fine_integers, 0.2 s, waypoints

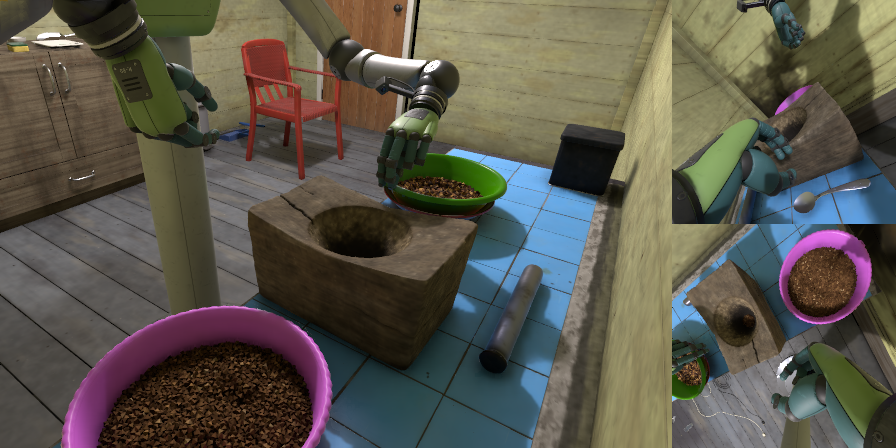R 529 -110 295, -46 77 -45, 46 -23 -86, 12, tips 15 28 124, 15 65 125, 6 44 74, -10 40 66, -21 39 60. L 586 184 161, 13 -33 -94, -38 85 -35, 21, tips 15 -29 124, 24 -65 126, 6 -64 125, -10 -40 66, -21 -39 60. Camera 1055 -327 448, -67 56 -48, 62 78 4
52916,-10966,29478,-18697,-8113,1616,1185,1477,2764,12423,1522,6532,12531,640,4366,7408,-961,4033,6631,-2138,3912,5987,58560,18354,16071,-6327,29689,-5453,2092,1492,-2861,12447,2362,-6466,12558,648,-6440,12542,-965,-3992,6631,-2118,-3933,5995

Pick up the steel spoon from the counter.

53188,-9741,28833,-17916,-6580,1822,1259,1479,2712,12434,1504,6594,12539,629,4359,7345,-962,4035,6637,-2131,3911,5967,58645,17907,12406,-5663,29777,-5676,2107,1502,-2845,12448,2380,-6438,12574,647,-6458,12549,-979,-4021,6606,-2099,-3934,6007
